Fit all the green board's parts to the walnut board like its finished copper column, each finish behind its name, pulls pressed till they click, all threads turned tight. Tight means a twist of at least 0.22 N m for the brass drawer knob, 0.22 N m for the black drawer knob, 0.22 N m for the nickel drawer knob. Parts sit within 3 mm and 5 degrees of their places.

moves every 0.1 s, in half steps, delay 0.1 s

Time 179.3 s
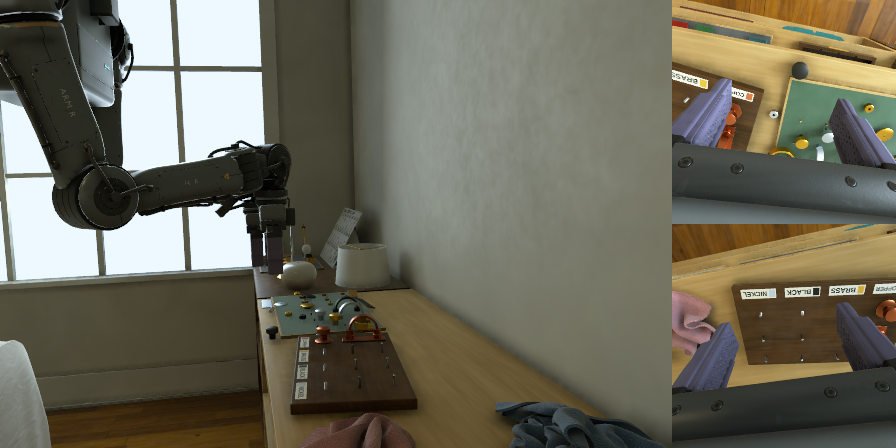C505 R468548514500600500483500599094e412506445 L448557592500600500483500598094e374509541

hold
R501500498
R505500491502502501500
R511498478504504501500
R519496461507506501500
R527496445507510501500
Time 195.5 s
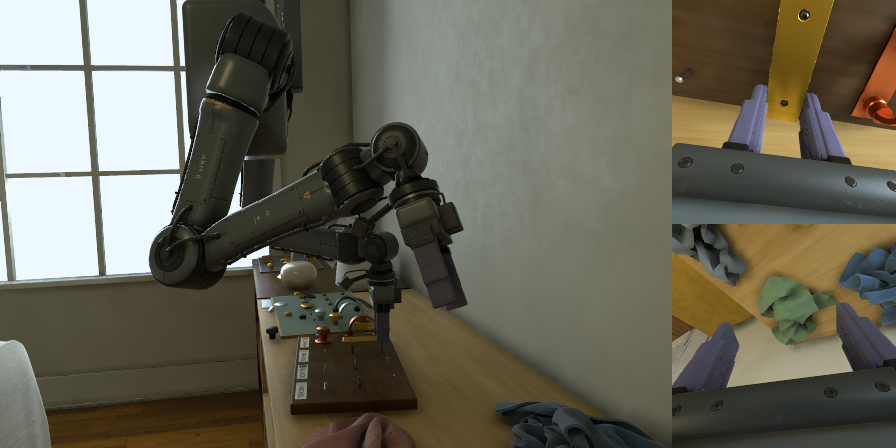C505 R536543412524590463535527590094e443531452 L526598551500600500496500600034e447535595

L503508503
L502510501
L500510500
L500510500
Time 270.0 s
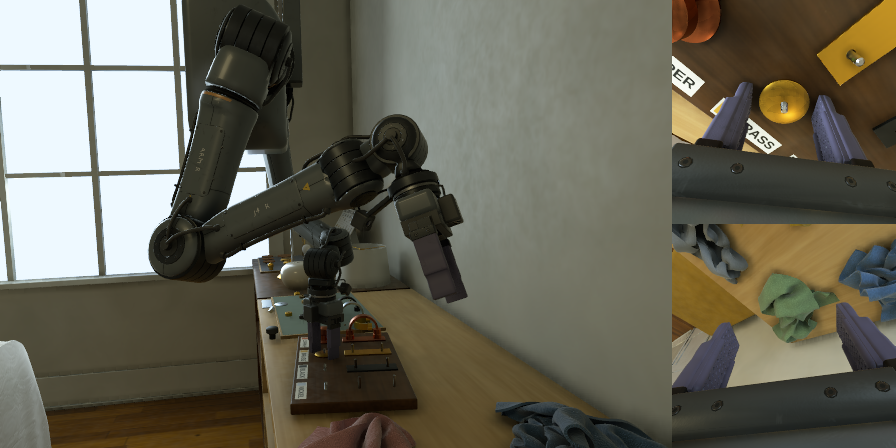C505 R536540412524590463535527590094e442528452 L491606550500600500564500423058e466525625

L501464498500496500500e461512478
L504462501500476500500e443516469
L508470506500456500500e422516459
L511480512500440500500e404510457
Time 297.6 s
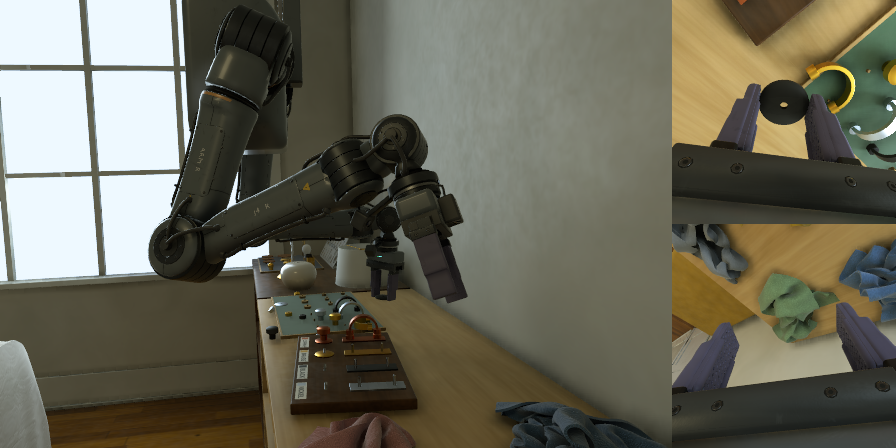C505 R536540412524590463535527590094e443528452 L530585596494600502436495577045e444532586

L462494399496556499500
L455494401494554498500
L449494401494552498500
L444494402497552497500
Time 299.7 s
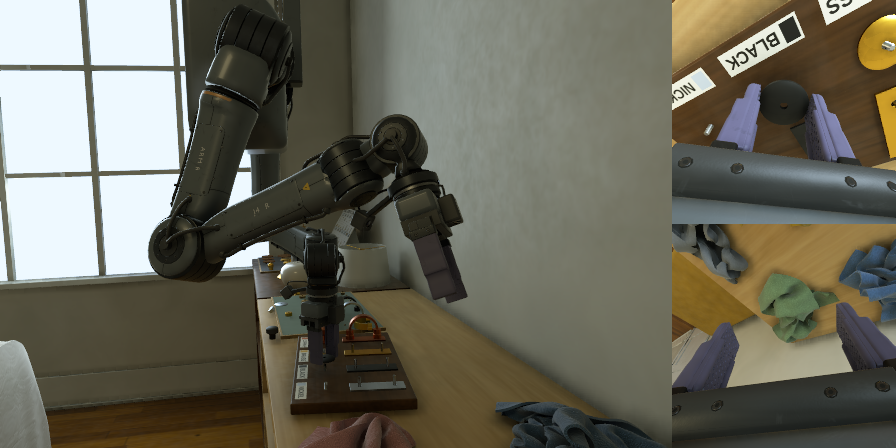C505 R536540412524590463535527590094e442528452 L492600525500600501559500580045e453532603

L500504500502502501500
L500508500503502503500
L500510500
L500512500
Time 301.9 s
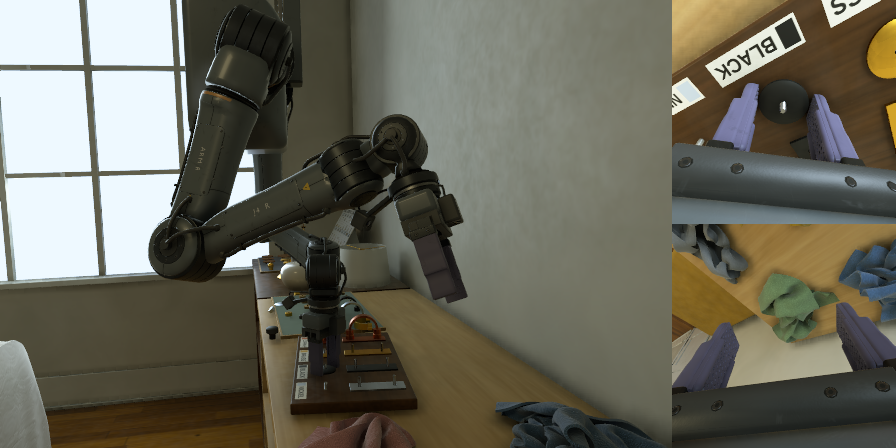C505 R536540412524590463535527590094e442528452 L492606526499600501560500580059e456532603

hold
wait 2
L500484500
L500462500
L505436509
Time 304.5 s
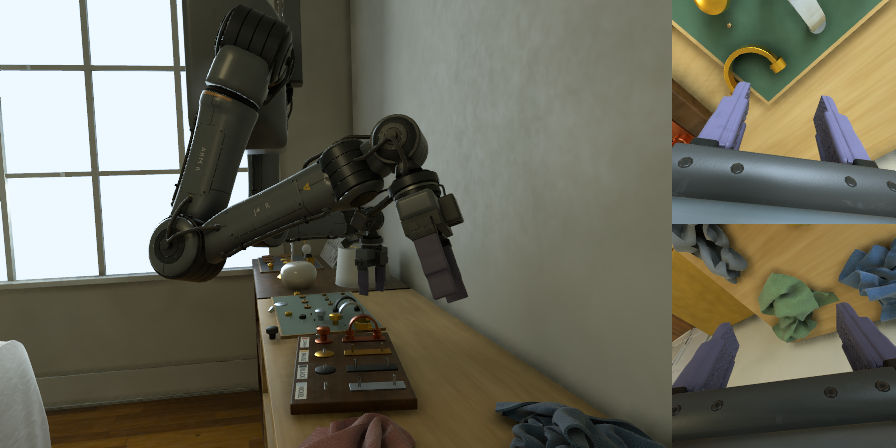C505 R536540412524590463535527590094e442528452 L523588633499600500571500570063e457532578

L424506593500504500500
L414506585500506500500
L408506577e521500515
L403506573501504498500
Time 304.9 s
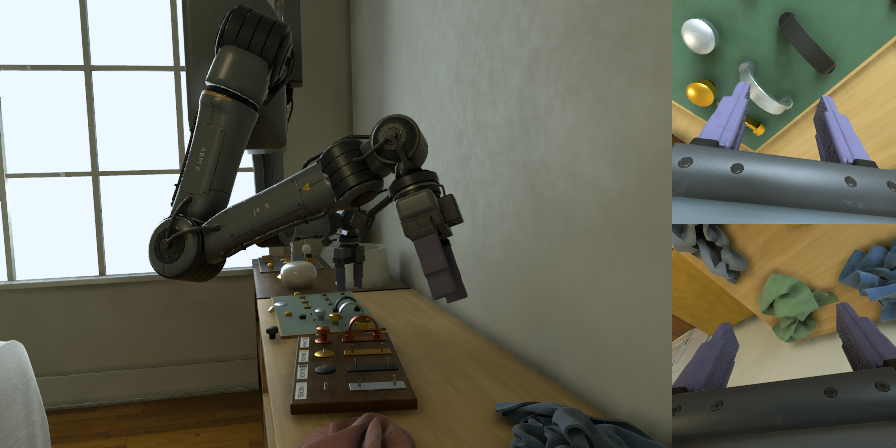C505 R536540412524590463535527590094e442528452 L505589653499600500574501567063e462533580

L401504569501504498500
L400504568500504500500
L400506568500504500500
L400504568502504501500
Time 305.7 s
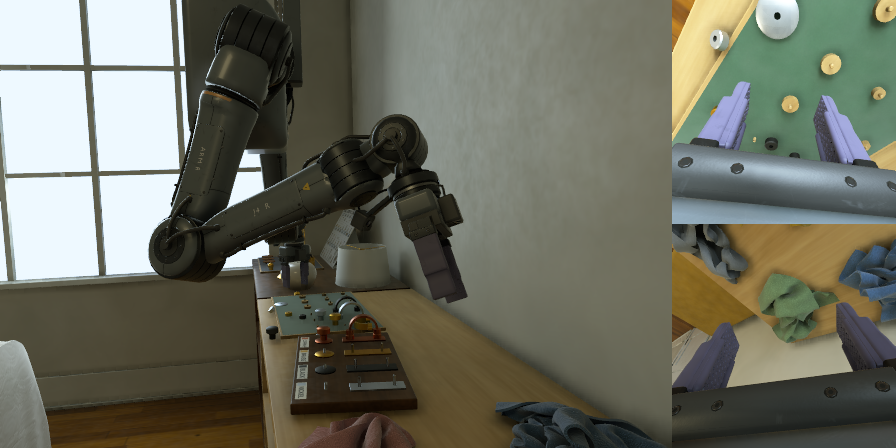C505 R536540412524590463535527590094e443528452 L460592683500600499578500563063e459532602

L456542528
L477542512
L492532504
L500516500
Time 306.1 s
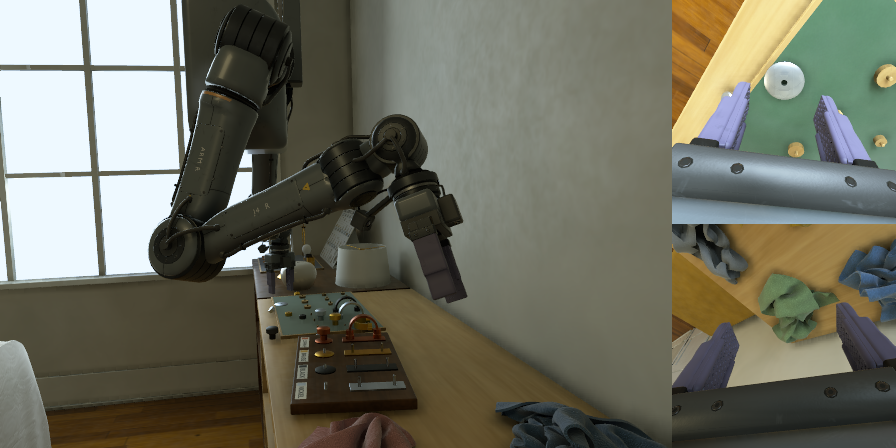C505 R536540412524590463535527590094e442528452 L452600688500600499578501562063e448530606

hold
hold
hold
L501512498
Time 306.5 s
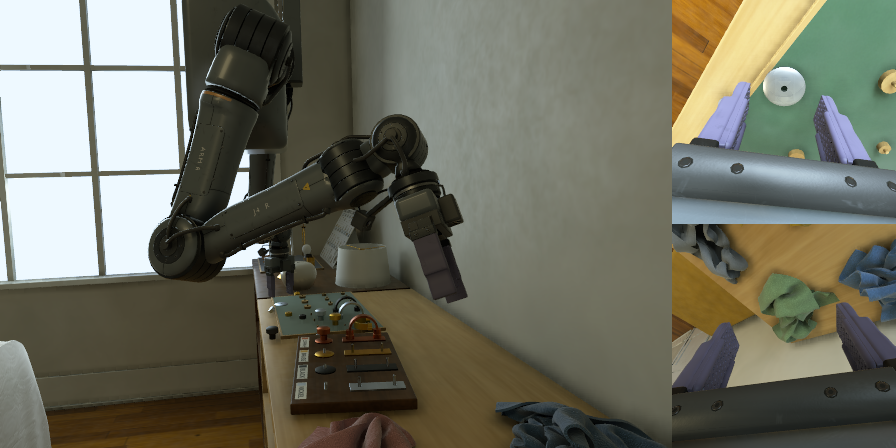C505 R536540412524590463535527590094e442528452 L452601688500600500578500562063e448530606

L503524500
L500528500
L500528500
L500524500
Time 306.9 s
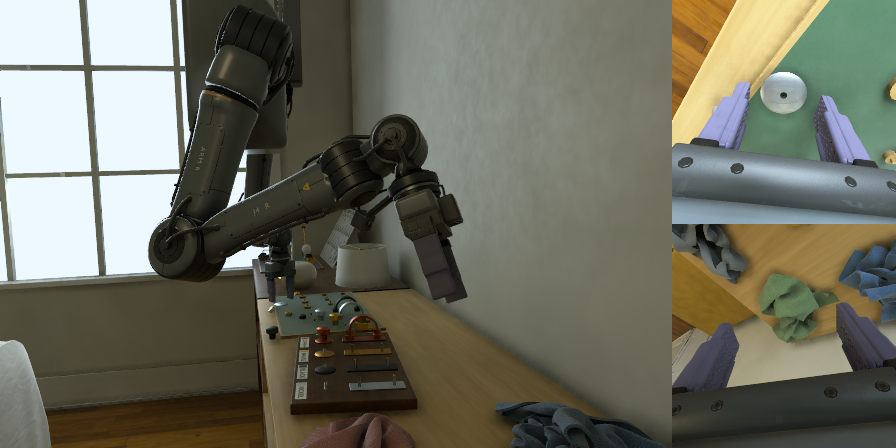C505 R536540412524590463535527590094e442528452 L452607688500600499578501562063e444530607

L500518500
L500510500
hold
hold
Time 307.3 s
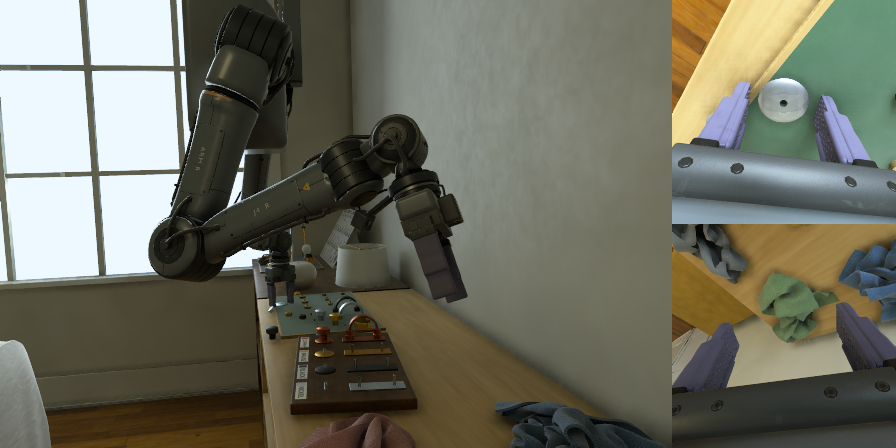C505 R536540412524590463535527590094e442527452 L452610688500600500578500562062e442529607

L500502500500500500500
L500502500500500500460
L500502500500500500460
L500502500500500500460
hold
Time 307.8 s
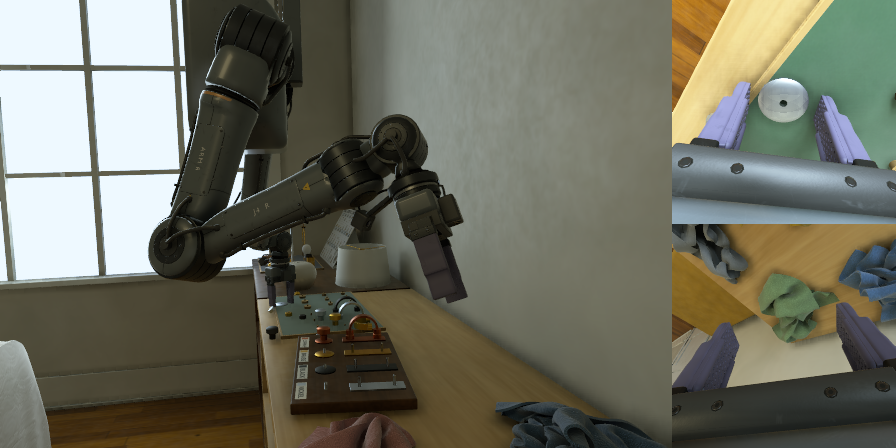C505 R536540412524590463535527590094e442528452 L452610688500600500578500562062e442529607

L500502500500500500460
L500502500500500500460
L500502500500500500490
L500502500500500500490
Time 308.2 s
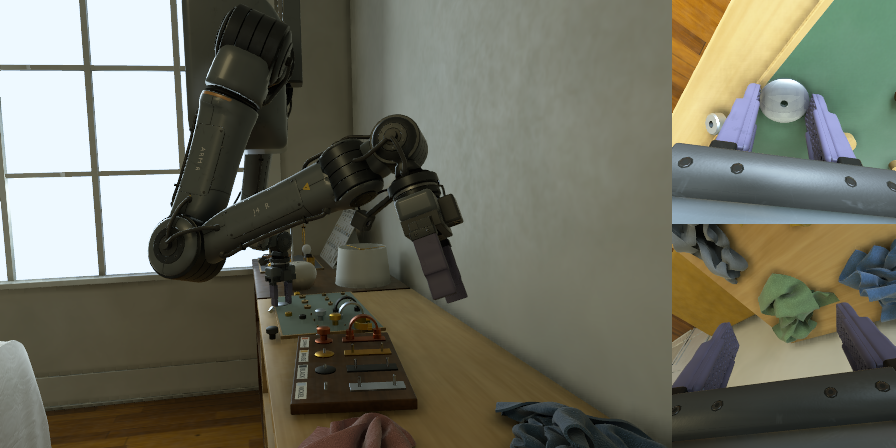C505 R536540412524590463535527590094e442528452 L452610688500600500578500562045e442529607

L500502500500500500490
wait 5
L501484498
L504462498
L516436493
L534420481500502500500
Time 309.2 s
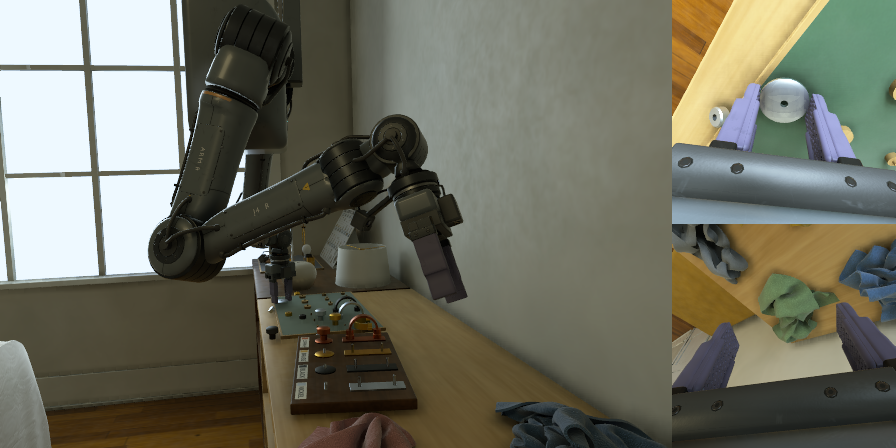C505 R536540412524590463535527590094e442528452 L453604688500600500578500562045e448531605

L560432462499512502500
L586456446497524500500
L599478439497526500500
L603494438499524502500
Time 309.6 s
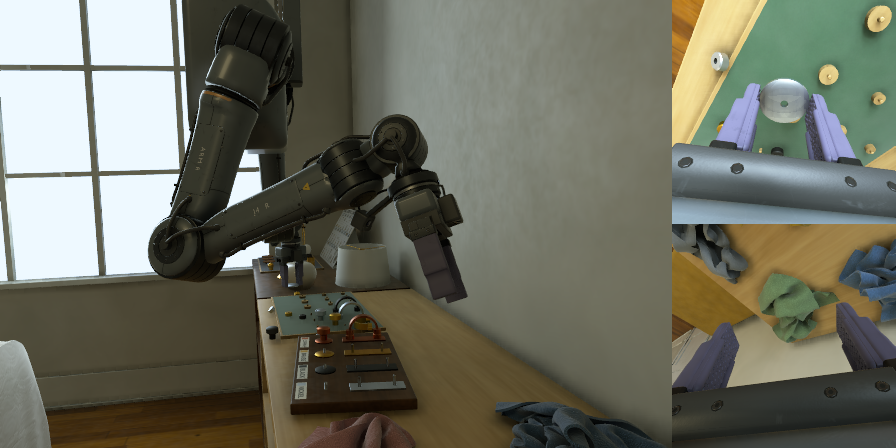C505 R536540412524590463535527590094e442527452 L468591679500600500585500552045e465532596

L605500436500524500500
L605502436498524499500
L606502437498522499500
L605502439498522499500
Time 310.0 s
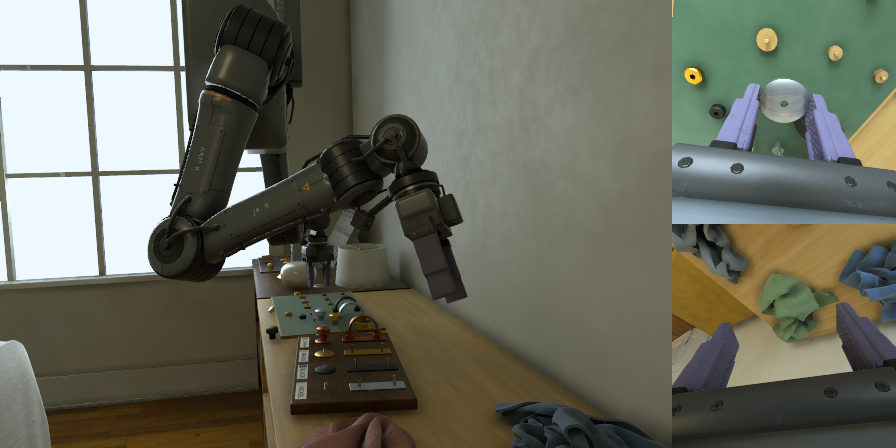C505 R536540412524590463535528590094e442527452 L491591665499600500593501536045e466533587

L603502438501522498500
L605502436501524498500
L603500435498524499500
L602500433498524499500
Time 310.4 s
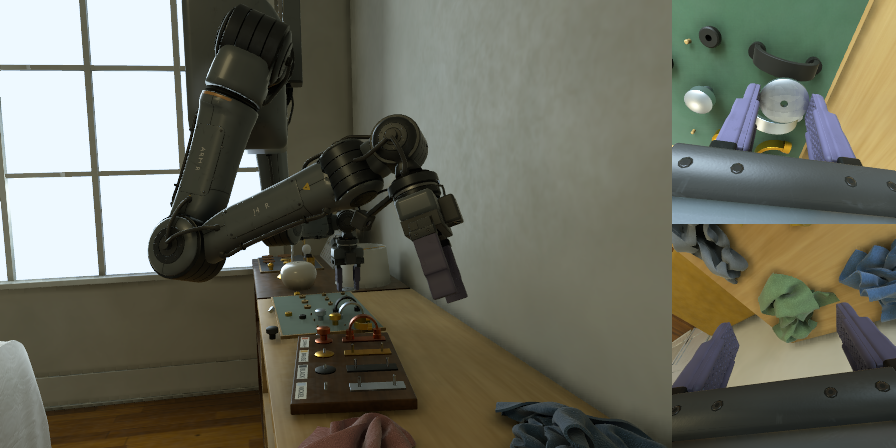C505 R536540412524590463535528590094e442527452 L514591651499600501598501519045e465533586

L597500427498526499500
L587502419498526499500
L582502410498528499500
L573502405500530500500
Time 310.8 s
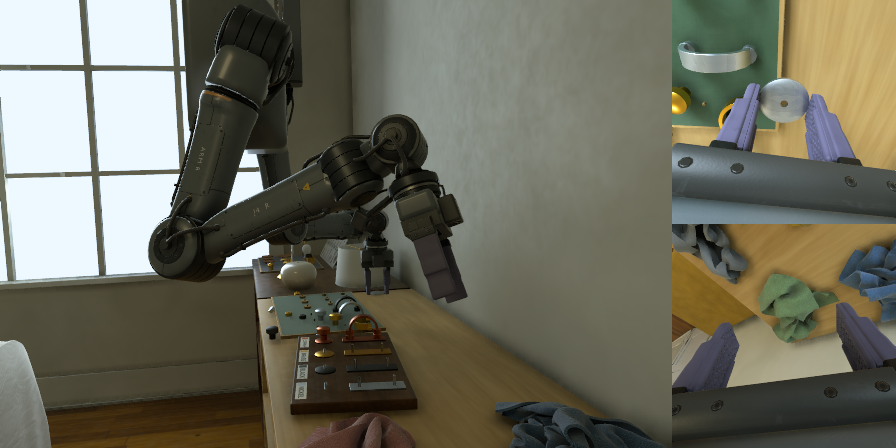C505 R536540412524590463535527590094e442527452 L535591633500600500600500499045e468533588

L560502399500530500500
L545502392498532499500
L527502385498532499500
L513502381498532499500
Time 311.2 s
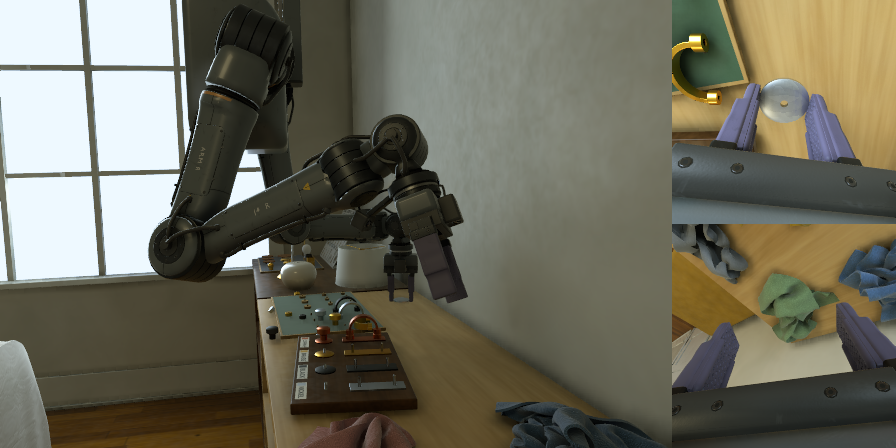C505 R536540412524590463535527590094e442527452 L548591610500600500597500475045e469532587

L497502381500532500500
L483502382500530500500
L468502385497528500500
L458502388497528500500
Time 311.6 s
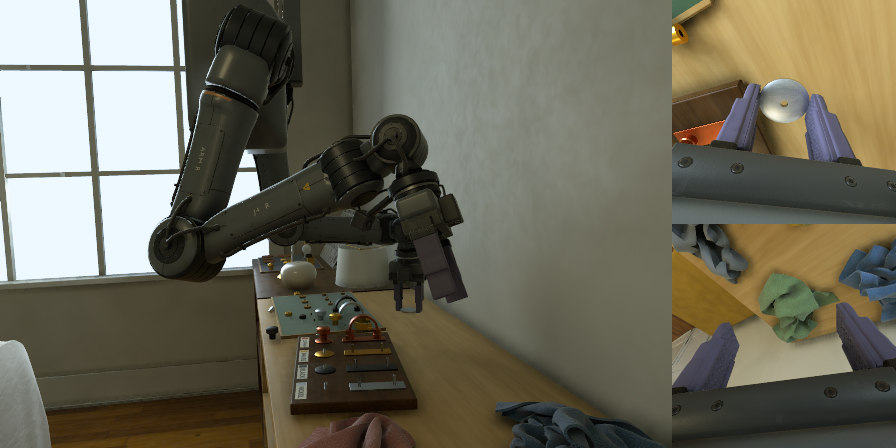C505 R536540412524590463535527590094e442527452 L546592584500600501588500453045e463533584

L450502391500526500500
L440502396500526500500
L435500400499524502500
L432500400499522502500
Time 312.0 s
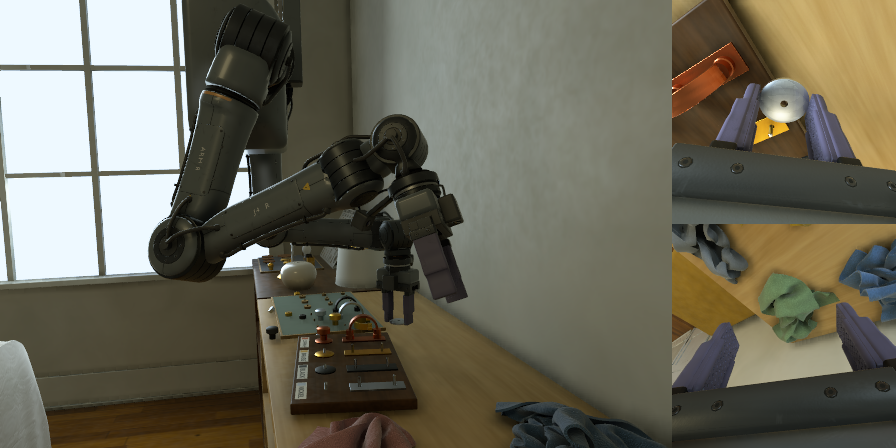C505 R536540412524590463535527590094e442528452 L534592559500600500577500436045e455533584

L432502400499522502500
L431502401499524502500
L431502401498524499500
L432502400498522499500
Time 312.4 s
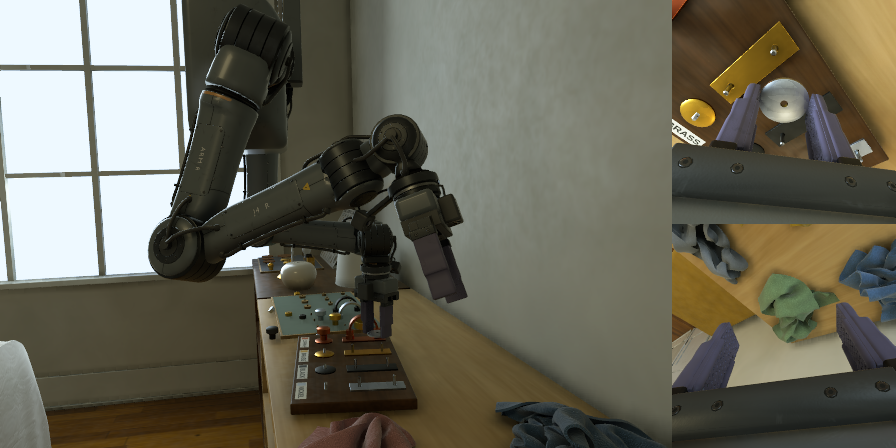C505 R536540412524590463535527590094e442528452 L518592537500600500564500423045e454533586

L432502403499522502500
L434500401499522502500
L435500402500520500500
L439504411500520500500
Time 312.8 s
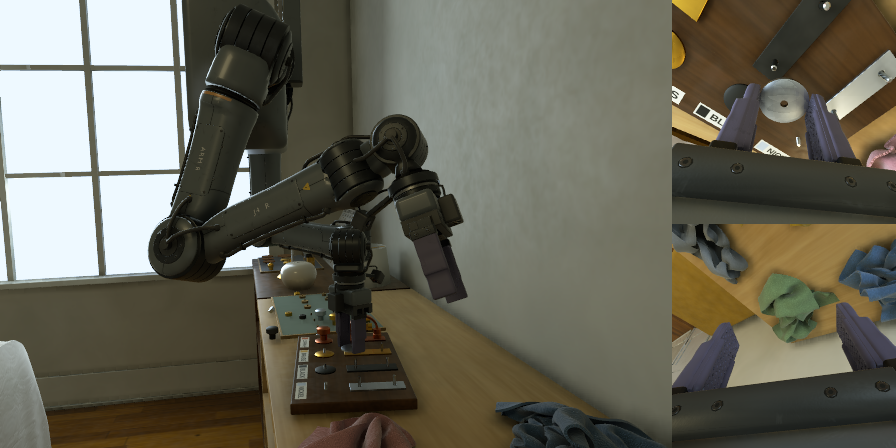C505 R536540412524590463535527590094e442527452 L503593515500600500550500413045e459533583

L452514429499518502500
L465526451499512502500
L482532475
L496528492
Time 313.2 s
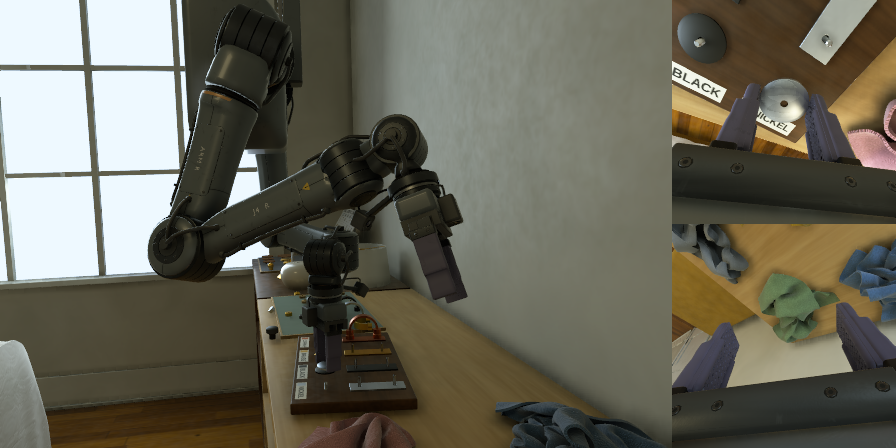C505 R536540412524590463535528590094e442527452 L493597501500600500540500408045e468532579

L500516500
hold
hold
hold
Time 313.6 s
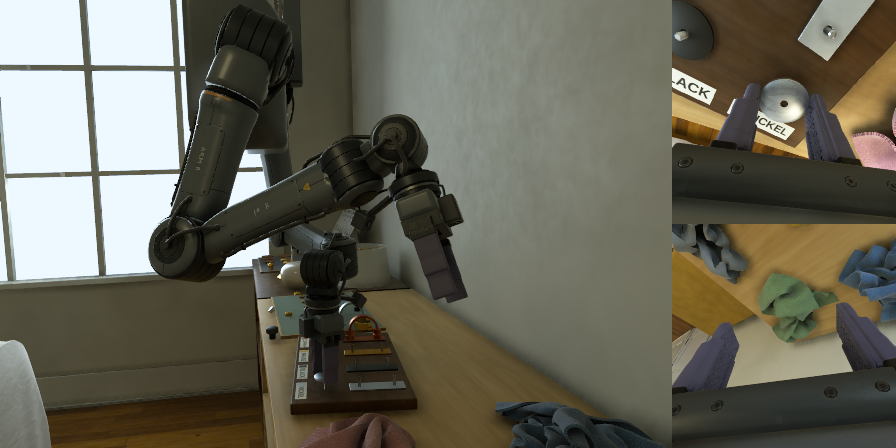C505 R536540412524590463535527590094e442528452 L493600500500600500540500408045e470532580

L503500500500502500500
L500504500
L500508500
L500512500
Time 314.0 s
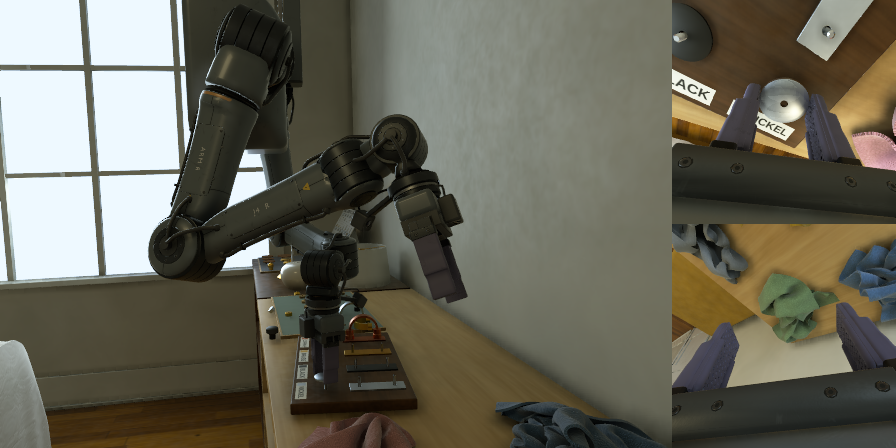C505 R536540412524590463535527590094e442528452 L493601500500600500539500408045e471532580

L500512500
L500510500
L500510500
L500510500
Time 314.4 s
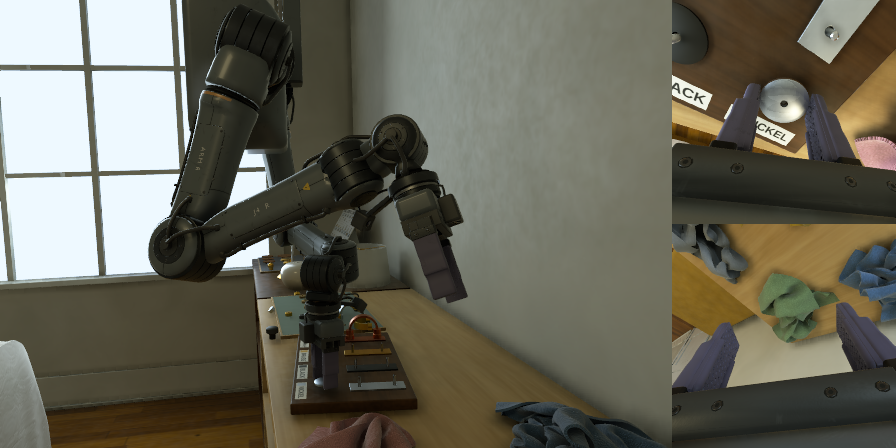C505 R536540412524590463535527590094e442528452 L493603500500600500539500408045e473531580

L500510500
L500510500
L500512500
L500508500
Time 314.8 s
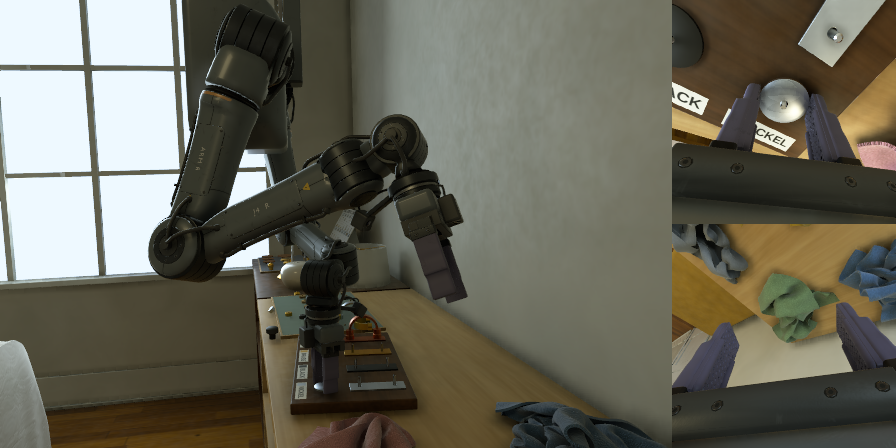C505 R536540412524590463535527590094e442528452 L493606500500600500539500408045e475531581

L500502500
hold
hold
L500502500500500500513
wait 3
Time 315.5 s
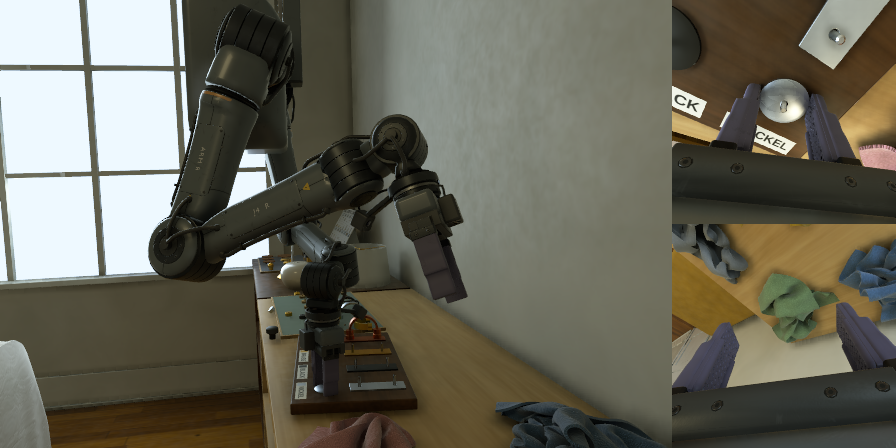C505 R536540412524590463535527590094e442528452 L493606500500600500539500408045e475531581

hold
hold
hold
hold
L499482502
